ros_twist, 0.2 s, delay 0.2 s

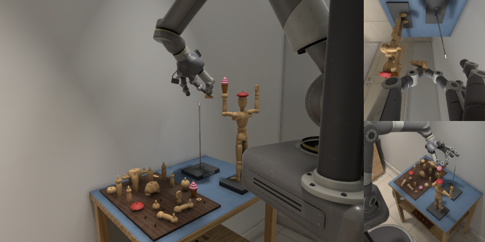R 616 10 393, 24 -64 -73, 96 28 6, 2, tips 0 -14 175, 30 94 176, 0 11 178, -30 95 176. Camera -278 472 454, 91 -36 -19, -37 -93 -3

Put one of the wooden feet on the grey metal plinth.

twist: {linear: {x: 0.164, y: -0.044, z: -0.094}, angular: {x: 0.02, y: 0.00, z: 0.08}}
gripper: {position: 0.000}
thumb: {thumb_x: 0.000, thumb_y: 0.000, thumb_z: 0.000}
index: {index_x: 0.000, index_y: 0.000, index_z: 0.000}
middle: {middle_x: 0.000, middle_y: 0.000, middle_z: 0.000}
ring: {ring_x: 0.000, ring_y: 0.000, ring_z: 0.000}
